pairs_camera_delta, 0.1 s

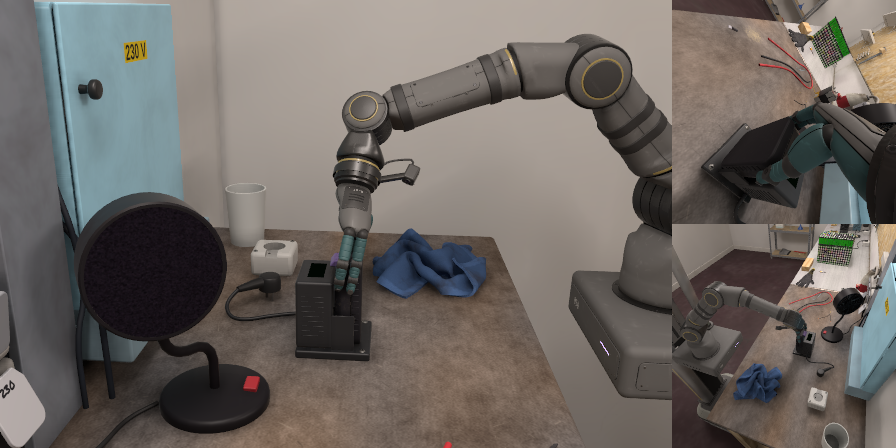R 17 64 884, -16 93 34, -9 33 -94, 68, tips 12 -1 105, 19 79 107, 3 79 105. Camera 447, 1 -95 -31

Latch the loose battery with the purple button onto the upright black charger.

position x=+0 y=+0 z=+0 rotation rx=+0.1 ry=+0.1 rz=-0.1 grip=+5 thumb thumb_x=+0 thumb_y=-3 thumb_z=+0 index index_x=+0 index_y=+3 index_z=+0 middle middle_x=+0 middle_y=+3 middle_z=+0
